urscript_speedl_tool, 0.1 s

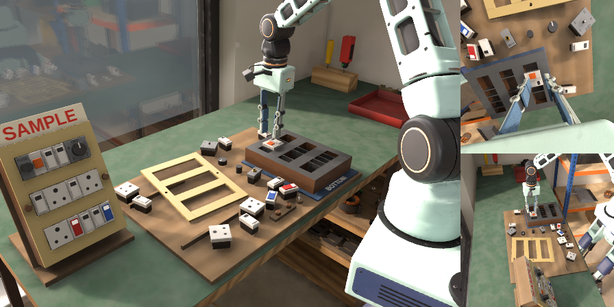R 122 495 1042, 0 100 -1, -70 1 71, 35. Base. Camera 611, 1 49 87, 100 -2 0

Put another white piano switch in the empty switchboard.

speedl(in_tool([0.058, 0.138, -0.006, 0.01, -0.01, 0.17]), a=5)
rq_move(153)
set_base([0.000, 0.000, 0.00])
